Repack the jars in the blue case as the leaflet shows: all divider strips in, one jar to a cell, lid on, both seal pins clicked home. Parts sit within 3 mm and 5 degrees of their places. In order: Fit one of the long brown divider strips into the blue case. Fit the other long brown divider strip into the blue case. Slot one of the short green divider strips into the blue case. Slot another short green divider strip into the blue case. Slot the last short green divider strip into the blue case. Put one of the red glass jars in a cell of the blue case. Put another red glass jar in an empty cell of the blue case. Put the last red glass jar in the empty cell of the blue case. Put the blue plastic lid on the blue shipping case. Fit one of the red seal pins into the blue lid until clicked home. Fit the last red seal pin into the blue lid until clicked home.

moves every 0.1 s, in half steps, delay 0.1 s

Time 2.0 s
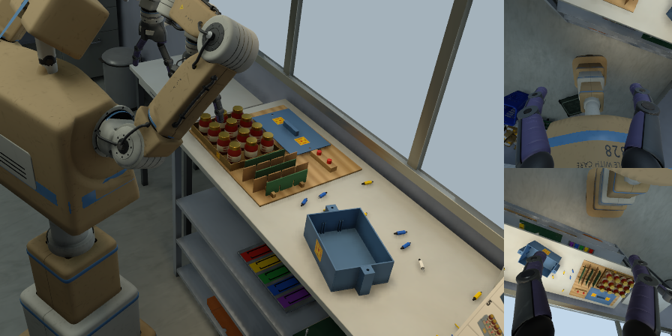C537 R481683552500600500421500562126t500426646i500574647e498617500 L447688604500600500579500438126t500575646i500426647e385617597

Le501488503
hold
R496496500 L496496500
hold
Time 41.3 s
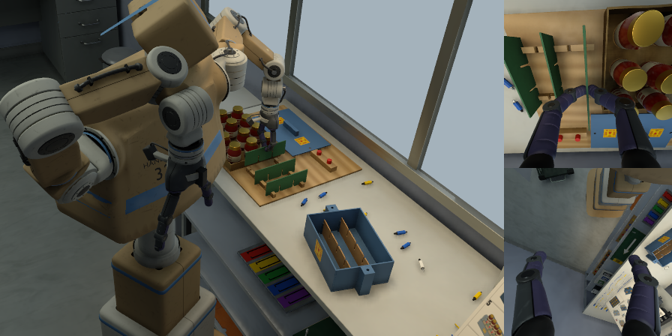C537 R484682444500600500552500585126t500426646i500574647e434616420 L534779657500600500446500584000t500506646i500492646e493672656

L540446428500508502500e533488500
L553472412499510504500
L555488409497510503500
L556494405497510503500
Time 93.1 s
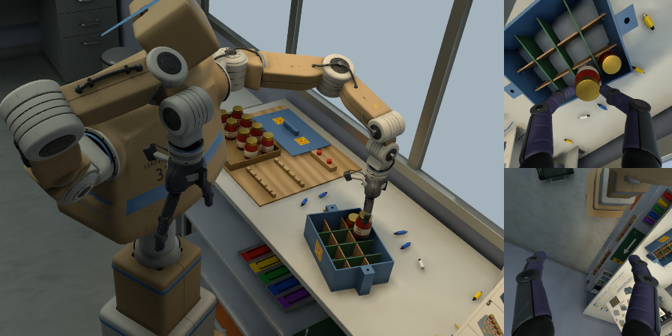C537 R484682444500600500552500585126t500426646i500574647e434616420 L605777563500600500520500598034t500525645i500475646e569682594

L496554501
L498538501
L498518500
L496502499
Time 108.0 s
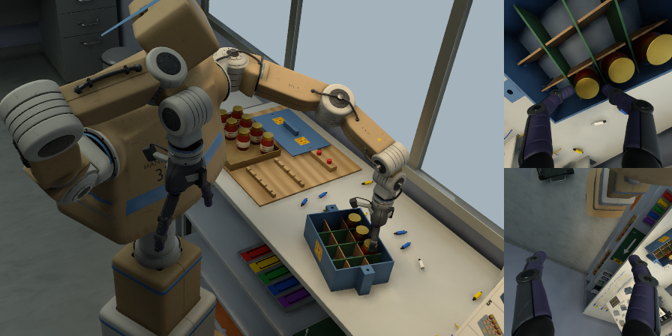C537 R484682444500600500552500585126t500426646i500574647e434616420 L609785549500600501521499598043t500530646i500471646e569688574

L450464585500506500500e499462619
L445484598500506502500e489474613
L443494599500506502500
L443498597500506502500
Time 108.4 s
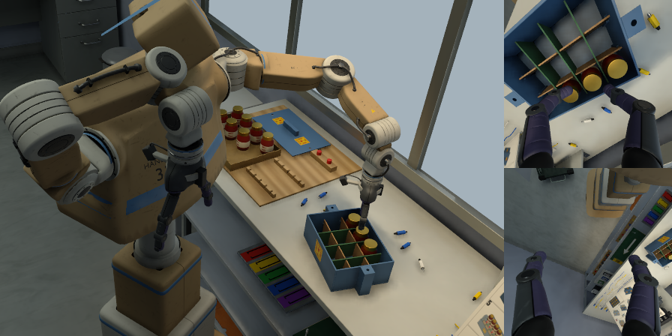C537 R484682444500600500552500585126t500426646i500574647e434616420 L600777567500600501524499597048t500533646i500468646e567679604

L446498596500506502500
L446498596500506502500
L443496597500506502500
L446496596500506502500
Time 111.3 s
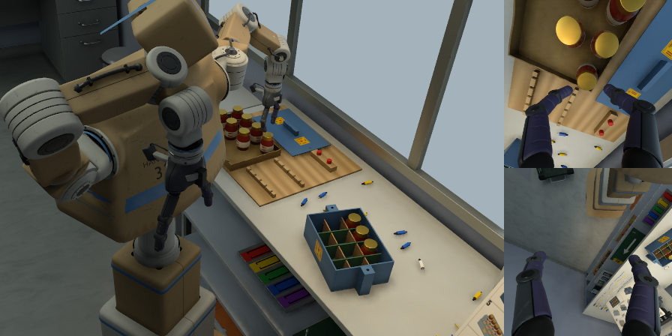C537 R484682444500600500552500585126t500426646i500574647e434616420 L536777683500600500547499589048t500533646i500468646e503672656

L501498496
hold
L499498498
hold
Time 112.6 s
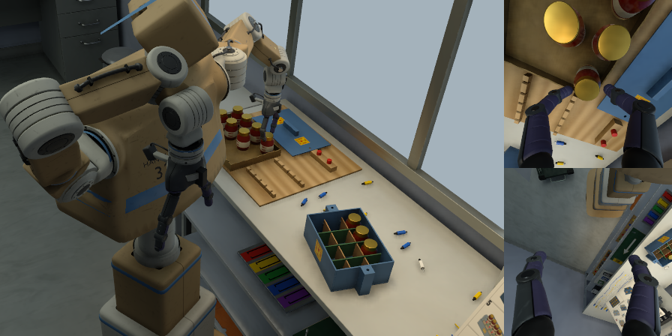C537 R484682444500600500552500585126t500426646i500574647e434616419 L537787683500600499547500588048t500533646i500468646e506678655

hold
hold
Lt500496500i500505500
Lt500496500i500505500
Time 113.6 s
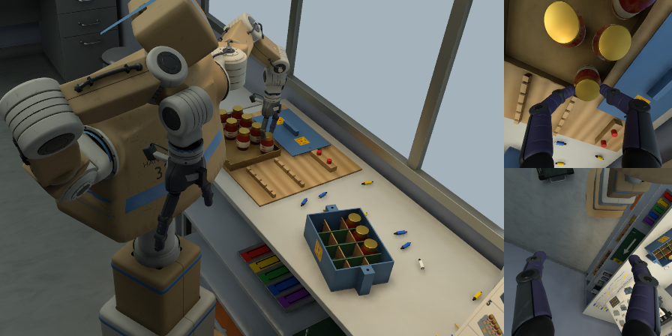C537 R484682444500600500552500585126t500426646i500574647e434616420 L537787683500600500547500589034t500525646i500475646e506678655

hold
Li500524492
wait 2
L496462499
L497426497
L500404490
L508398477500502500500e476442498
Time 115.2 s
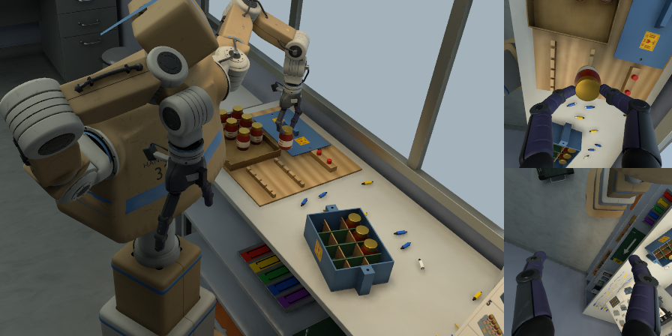C537 R484682444500600500552500585126t500426646i500574647e434616420 L553763652501600501573499568034t500525646i500475646e509663654

L548496398498532500500e563524489
L550496399500532498500e570526484
L547496400500530498500e576526477
L547496400498530500500e577528474
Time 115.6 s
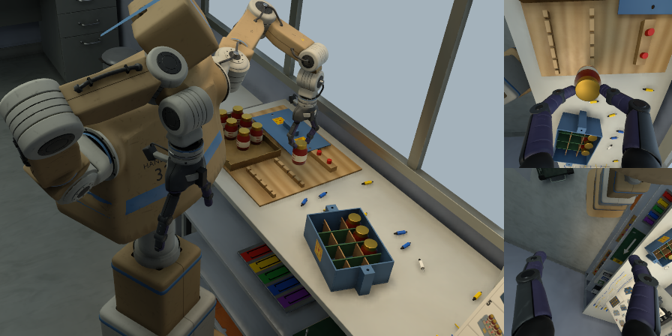C537 R484682444500600500552500585126t500426646i500574647e434616420 L562763634501600501585498552034t500525646i500475646e519667652

L545496402498530500500
L548496398499532498500
L547496402500532498500
L547496402500530498500
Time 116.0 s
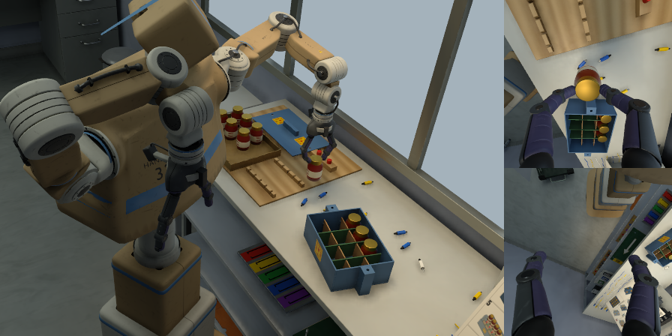C537 R484682444500600500552500585126t500426646i500574647e434616420 L574763610502600500596498529034t500525646i500475646e539674643

L547496400500530498500
L545496402500530498500
L545496400500532498500e569512420
L545496402499530498500e564496417
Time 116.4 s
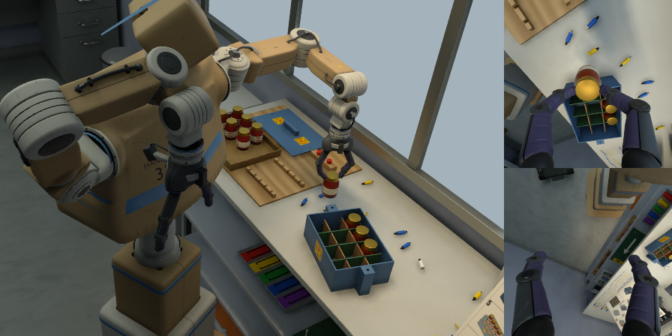C537 R484682444500600500552500585126t500426646i500574647e434616420 L583763592503600500599497510034t500525646i500475646e551679632

L547494400499530498500e559486410
L547494402500530498500e555478400
L547494400500532498500e547470394
L547494402499532496500e537470390
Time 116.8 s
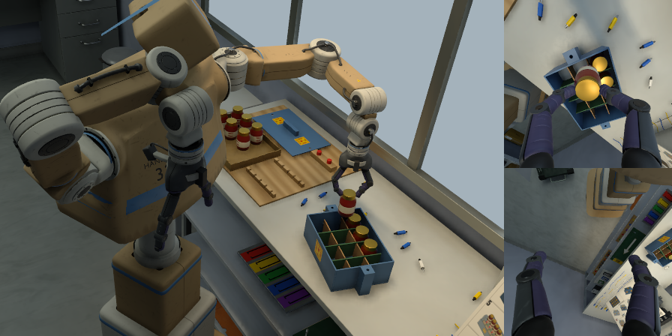C537 R484682444500600500552500585126t500426646i500574647e434616420 L594763571503600499599497488034t500525646i500475646e564677613

Re504500501 L549494403499530496500e528480387
L547494402499530498500
L546496406499530498500
L540492413499526496500
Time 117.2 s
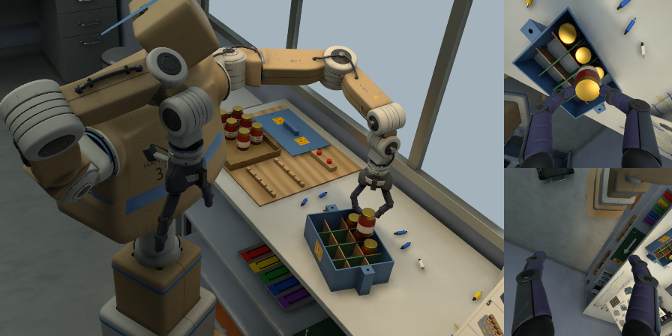C537 R484682444500600500552500585126t500426646i500574647e434616420 L606763548503600498593496463034t500525646i500475646e571672584

L528498435499520496500
L517496455499514498500
L507496481
L499496494500502498500
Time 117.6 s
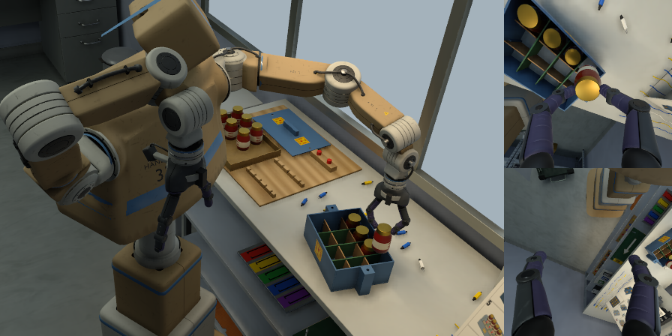C537 R484682444500600500552500585126t500426646i500574647e434616420 L612762536504600497587495452034t500525646i500475646e570674571

hold
hold
L497496503
hold
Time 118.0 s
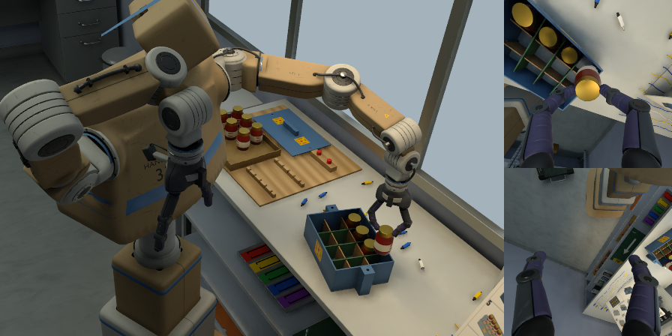C537 R484682444500600500552500585126t500426646i500574647e434616420 L613762535504600497587495451034t500525646i500475646e569674569

L495512503
L493540504
L492560506500500502500
L495562505
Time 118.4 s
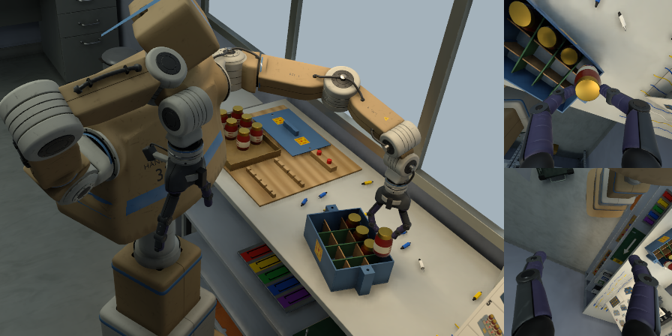C537 R484682444500600500552500585126t500426646i500574647e434616420 L612768536504600497587495451034t500525646i500475646e569679568

L496560501
L496562501
L496560499
L496548501
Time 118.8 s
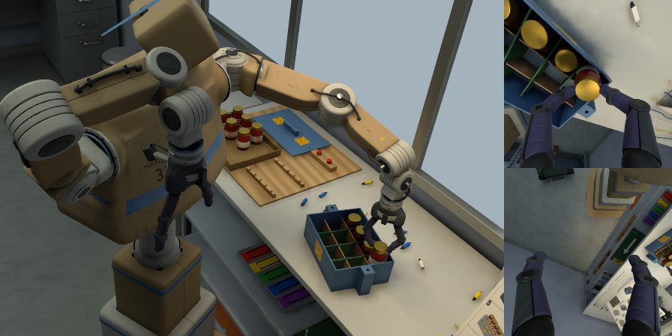C537 R484682444500600500552500585126t500426646i500574647e434616420 L612781536503600497587496451034t500525646i500475646e567686564

L496528501
L496510501
hold
hold
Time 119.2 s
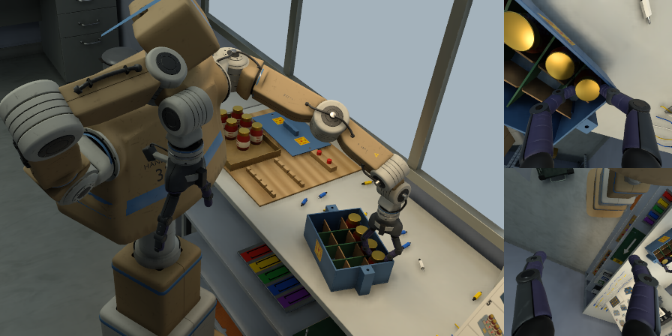C537 R484682444500600500552500585126t500426646i500574647e434616420 L612788536503600497587496451034t500525646i500475646e563693558

hold
hold
L493496502
L493500502t500488496i500518494
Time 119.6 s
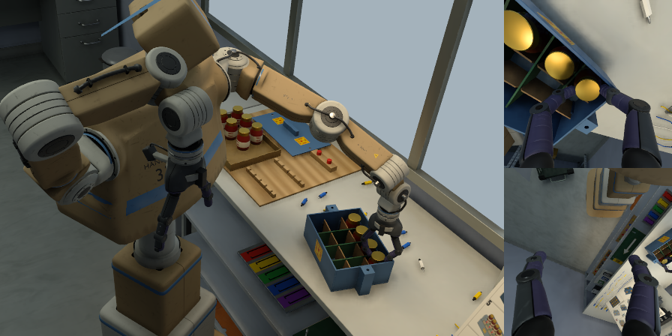C537 R484682444500600500552500585126t500426646i500574647e434616420 L612788536503600497587496451034t500525646i500475646e564693559

Lt500496499i500506499
Lt500501500i500499500
Lt500503500i500497500
Lt500503500i500497500
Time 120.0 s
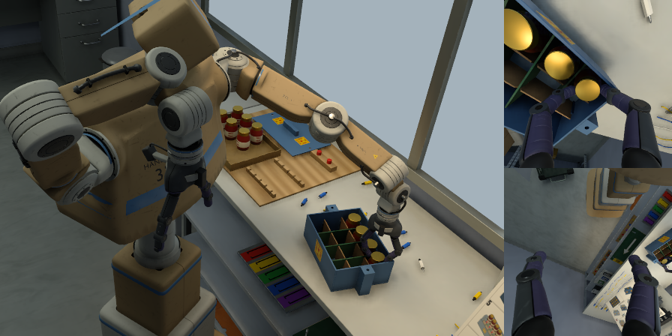C537 R484682444500600500552500585126t500426646i500574647e434616420 L612789536503600497587496451036t500526646i500474646e563694558

hold
Lt500503500
hold
L495492505t500504501
L492464508
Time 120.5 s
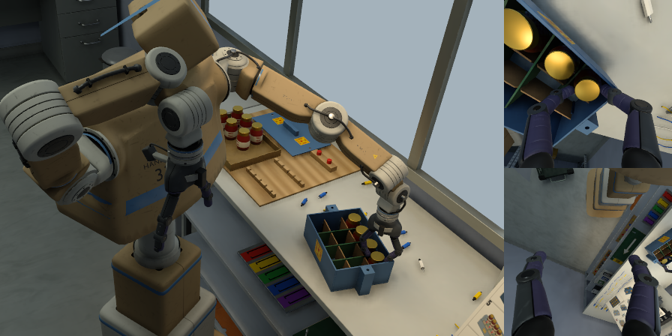C537 R484682444500600500552500585126t500426646i500574647e434616420 L612789536503600497587495451039t500527645i500471646e564694559

L486436517t500507501i500497500
L466436547500494502500
L448456578500488502500t500503500
L438478594500486502500
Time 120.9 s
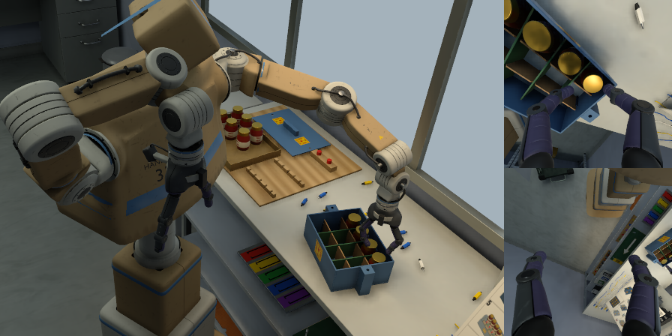C537 R484682443500600500552500585126t500426646i500574647e434616420 L610780540504600497588495452047t500533646i500469646e569685573

L432490599501486502500t500499500i500499500
L433496595501486502500
L435498597501484502500
L435498595499484504500
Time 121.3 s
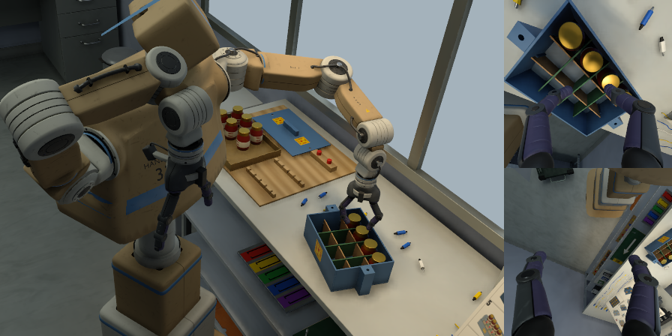C537 R484682444500600500552500585126t500426646i500574647e434616420 L596777562505600498593495462048t500533646i500468646e566682606

L435498597499484504500
L435498595501486504500
L435498595501486502500
L435498595501486502500
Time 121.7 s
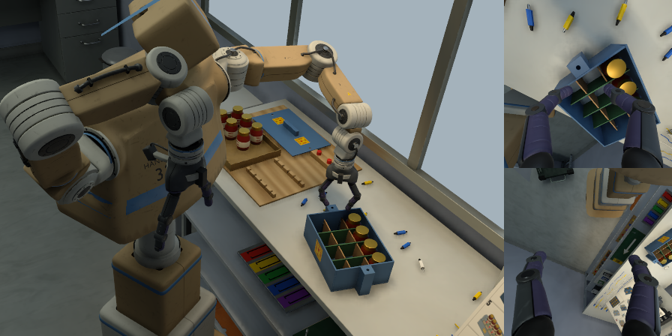C537 R484682444500600500552500585126t500426646i500574647e434616420 L584777580504600498596496472048t500533646i500468646e559681622

L435498595501484502500
L436496593500484502500
L435496595500486502500
L438498594500486502500
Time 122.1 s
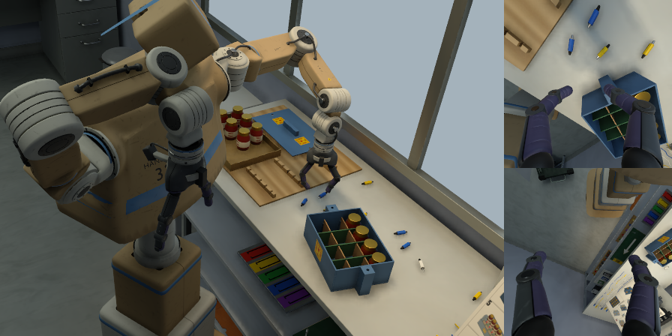C537 R484682444500600500552500585126t500426646i500574647e434616420 L571777600503600499598497483048t500533646i500468646e545678638

L438498594501486502500
L438496594502486500500
L435496595500484500500e410476540
L438498592500484502500e412480532
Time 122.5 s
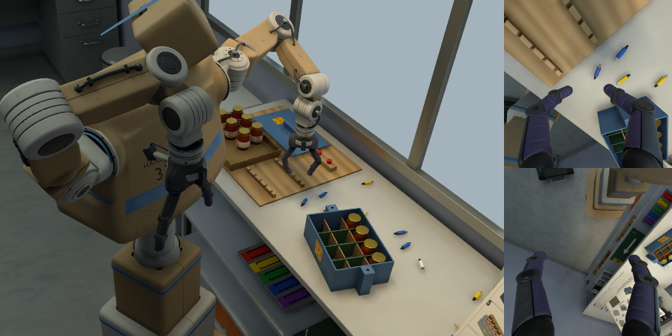C537 R484682444500600500552500585126t500426646i500574647e434616420 L558777620502600499600498493048t500533646i500468646e527673650

L438498592500486502500
L437498596502486500500
L438496594502486500500
L437496596500484500500e435480507
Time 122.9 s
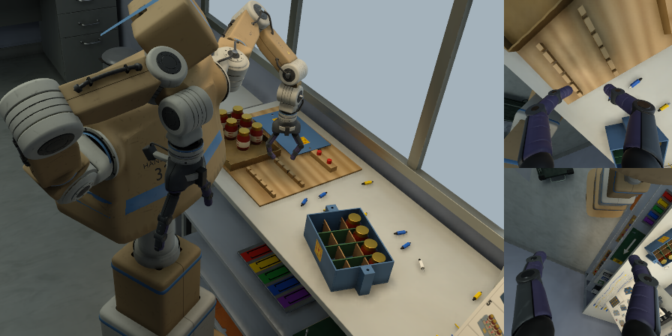C537 R484682444500600500552500585126t500426646i500574647e434616420 L546778639501600499600499503048t500533646i500468646e510668655

L438496594500486500500e439488504
L437498596500486500500e446490501
L436498593501486502500e463492499
L435496595501484502500e469496499
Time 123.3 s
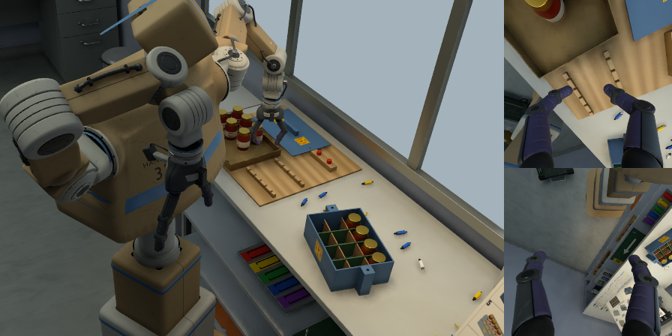C537 R484682444500600500552500585126t500426646i500574647e434616420 L533778659501600499599499514048t500533646i500468646e497665655

L440496592502484500500e473504500
L441498590500486500500e475514500
L445498581500488500500e487518501
L458496564502490500500e496514501
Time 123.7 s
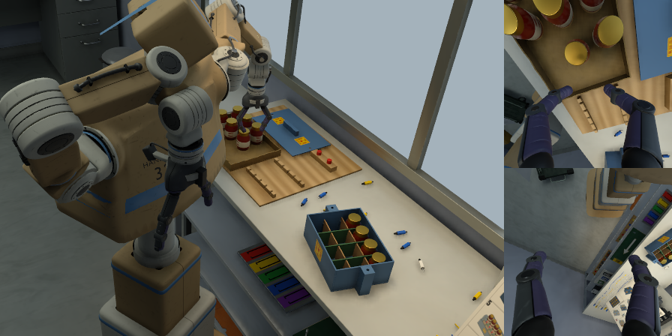C537 R484682444500600500552500585126t500426646i500574647e434616420 L520777678500600499597500524048t500533646i500468646e492665655

L473496541502492500500
L487496518
hold
hold
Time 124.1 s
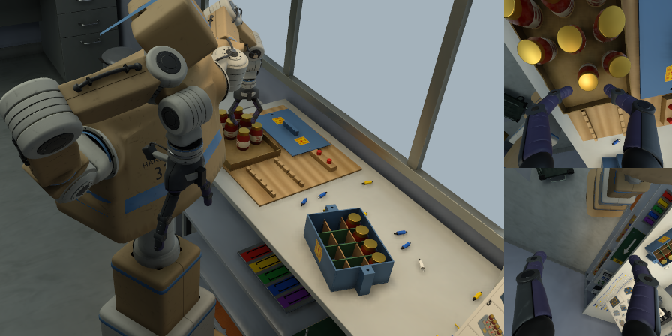C537 R484682444500600500552500585126t500426646i500574647e434616420 L514778688500600499595500530048t500533646i500468646e491667655

hold
L499520498
L499540496502502500500
L501546496
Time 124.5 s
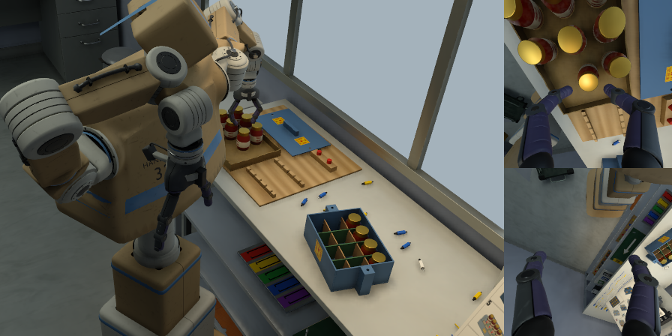C537 R484682444500600500552500585126t500426646i500574647e434616420 L514779688500600500595500530048t500533646i500468646e491668655

L501536496
L499518498
hold
hold
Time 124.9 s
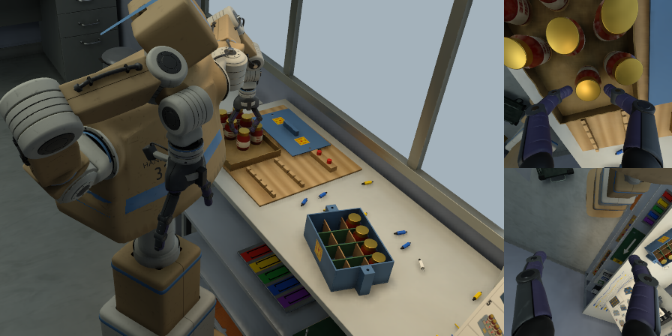C537 R484682444500600500552500585126t500426646i500574647e434616420 L514787688500600500596500529048t500533646i500468646e493675656

Lt500495500i500505500
hold
Lt500495500
Lt500495500i500505500
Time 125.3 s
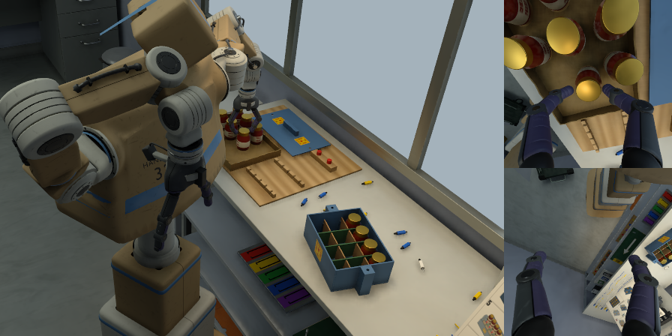C537 R484682444500600500552500585126t500426646i500574647e434616420 L514787688500600500596500529041t500529646i500472646e493675656

Lt500495500i500505500
Lt500499500
Lt500494498i500508498
Lt500488496i500517495
Lt500482494i500524491
hold
Lt500482494i500525491
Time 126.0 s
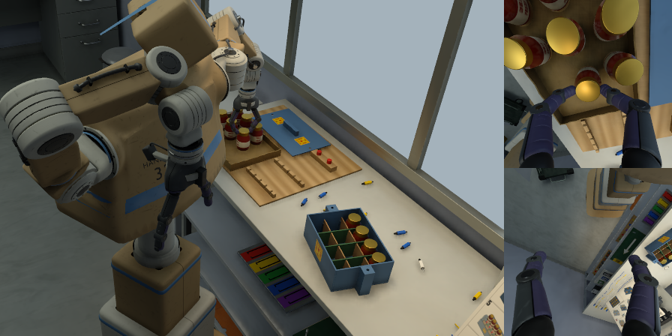C537 R484682444500600500552500585126t500426646i500574647e434616420 L514787688500600500596500529034t500525646i500475646e493675656

Lt500483494
hold
L498492500
L498464500
L499430498
L501404488
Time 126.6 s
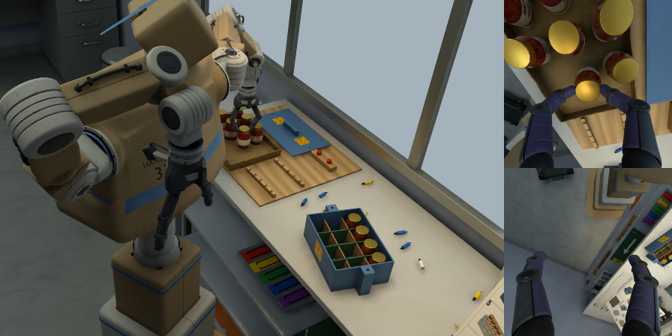C537 R484682444500600500552500585126t500426646i500574647e434616420 L514783688500600501596500529034t500525646i500475646e493673656

L508398475500498500500e474424487
L525416450498496500500
L539442425498494500500
L547472409498494500500
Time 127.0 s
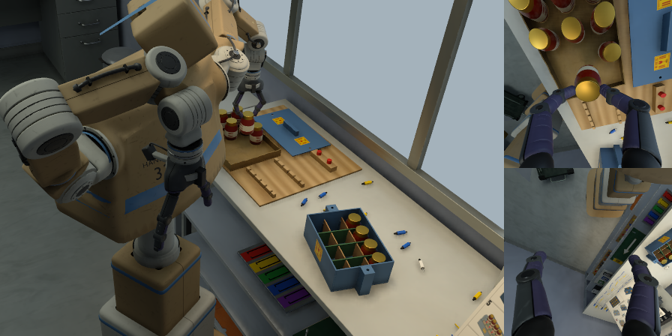C537 R483682444500600500552500585126t500426646i500574647e434616420 L519764678500600501595500531034t500525646i500475646e487655653

L551488403498494500500
L552496399498494500500
L551496401498492500500e530510505
L549496401498492500500e535516507
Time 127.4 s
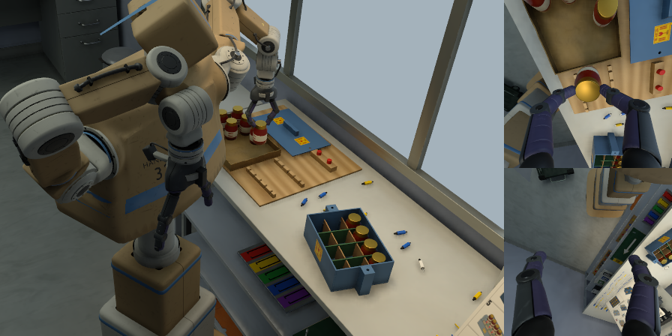C537 R484682444500600500552500585126t500426646i500574647e434616420 L529763661500600501594500535034t500525646i500475646e490654653

L549498401498494500500e550520506
L549498401500494500500e561520505
L551496401500494500500e572524501
L552496399498494500500
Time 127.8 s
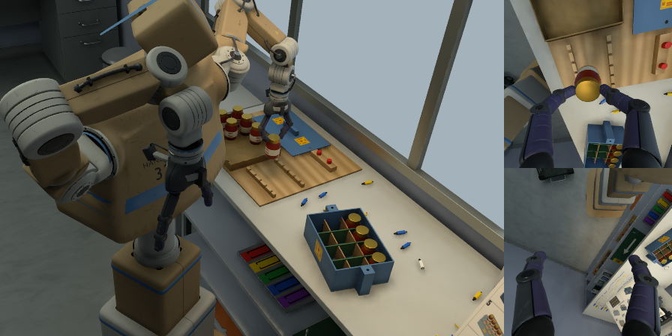C537 R484682444500600500552500585126t500426646i500574647e434616420 L540763640500600501592500540034t500525646i500475646e499657654

L551496403498494500500
L549498401498492500500
L549498401500492500500
L549496401500494500500
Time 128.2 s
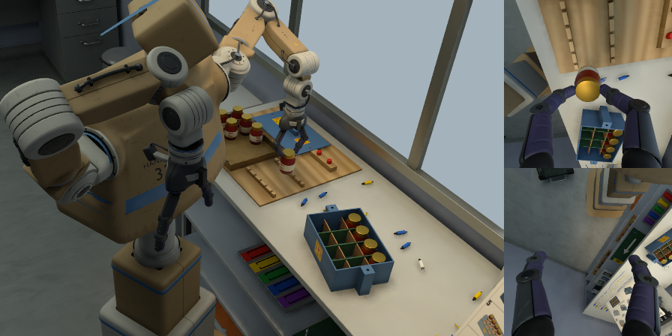C537 R484682444500600500552500585126t500426646i500574647e434616420 L551763620500600501590500544034t500525646i500475646e517664652

L549496401500494500500
L549496403500492500500
L551496401500492500500
L549496403500494500500
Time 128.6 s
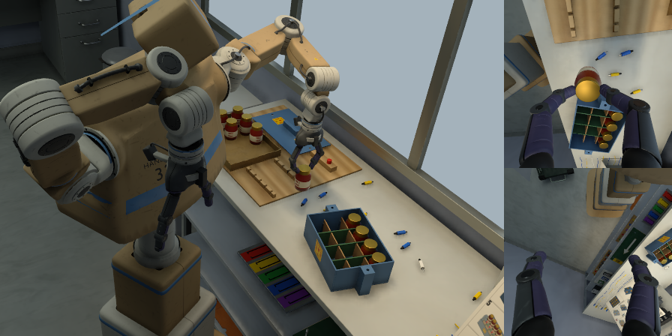C537 R484682444500600500552500585126t500426646i500574647e434616420 L564763597499600501587500549034t500525646i500475646e542676640

L549498401500494498500e581528421
L549496401500494498500e577512412
L551494401500494498500e570500406
L549496403500494500500e560490406
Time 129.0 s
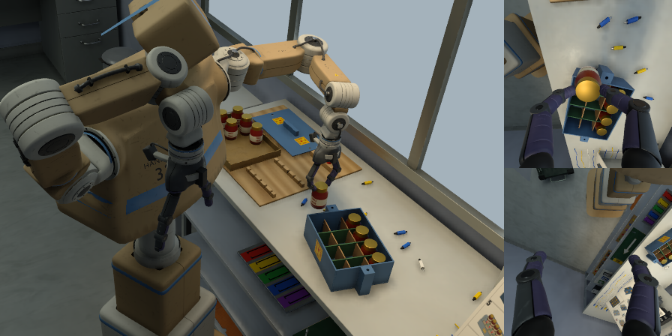C537 R484682444500600500552500585126t500426646i500574647e434616420 L573763579499600501585500553034t500525646i500475646e555680628

L549496401498494500500e553478402
L549496403499494498500e546472398
L549496403500492498500e540468388
L549496403500492498500e529464383
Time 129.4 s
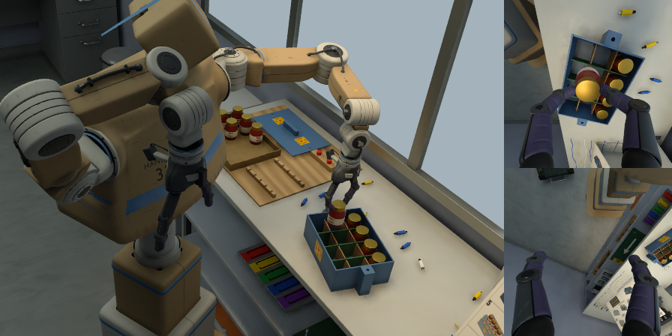C537 R484682444500600500552500585126t500426646i500574647e434616420 L586764556498600501582501557034t500525646i500475646e568675601

L551494403499494498500e516476384
L548494407499494498500e505490386
L541496415
L530494435499496498500
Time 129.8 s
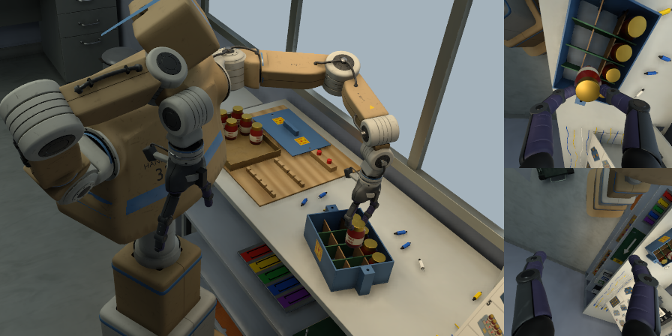C537 R484682444500600500552500585126t500426646i500574647e434616420 L597763537499600501579501561034t500525646i500475646e570671578

L518496459
L506498483
L499498496
hold
